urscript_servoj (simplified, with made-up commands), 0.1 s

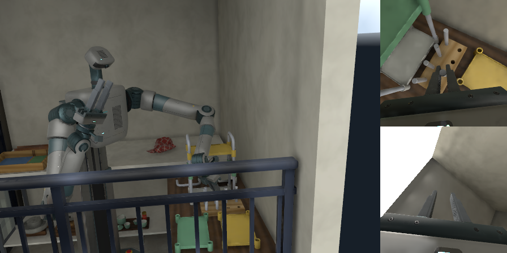R joints 21 29 13 138 -71 6 106, 476 -304 803, 36 34 87, -22 94 -27, 40. L joints 76 29 -111 93 -121 88 151, 608 272 122, 11 47 -88, 97 -23 0, 15. Torso joints 843. Base. Camera 1460 -1136 972, -56 78 -27, 82 57 -5
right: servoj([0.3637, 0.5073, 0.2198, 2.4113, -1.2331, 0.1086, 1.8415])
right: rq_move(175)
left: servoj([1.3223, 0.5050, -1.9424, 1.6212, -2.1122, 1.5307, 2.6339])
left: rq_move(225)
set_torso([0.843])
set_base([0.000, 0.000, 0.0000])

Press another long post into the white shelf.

right: servoj([0.3643, 0.5004, 0.2245, 2.4105, -1.2311, 0.1176, 1.8382])
left: servoj([1.3519, 0.5176, -1.9358, 1.6556, -2.0896, 1.5543, 2.6346])
left: rq_move(255)
set_base([0.000, 0.000, -0.0003])
